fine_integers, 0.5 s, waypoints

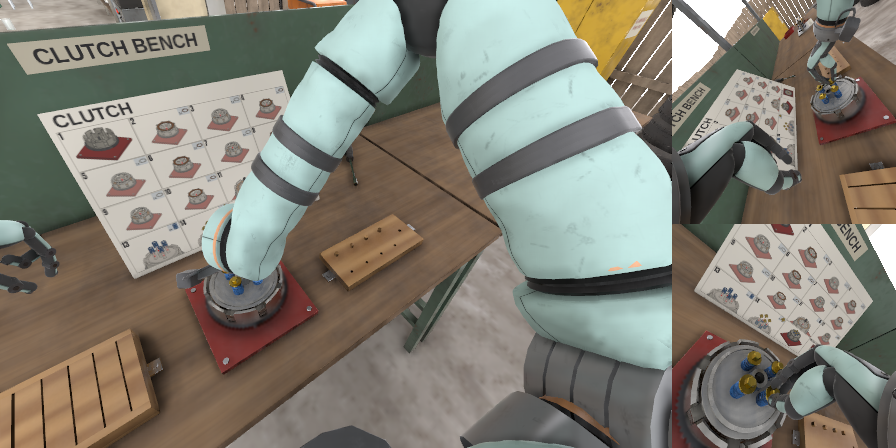R 443 -81 126, 0 1 -100, 96 -26 0, 5, tips 12 28 104, 19 45 105, 4 47 106. L 478 175 221, 0 -1 -100, -61 79 0, 5, tips 13 -27 105, 13 -52 106, 6 -37 62. Base. Head -29 41. Camera 118 -42 550, 60 -37 -71, -48 -87 5
44260,-8094,12558,-24908,-19034,-16,535,1155,2833,10379,1944,4542,10500,430,4713,10606,47788,17458,22148,10170,-29706,85,455,1282,-2707,10451,1282,-5193,10565,555,-3653,6213,0,0,0,-5089,7076

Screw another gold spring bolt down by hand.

44026,-7858,12384,-28206,-13809,27,1119,1084,2549,10378,1965,4854,10457,415,5051,10582,47747,17621,22129,10167,-29703,110,500,1283,-2751,10457,1252,-5242,10558,549,-3654,6186,-6,5,-2,-5087,7077
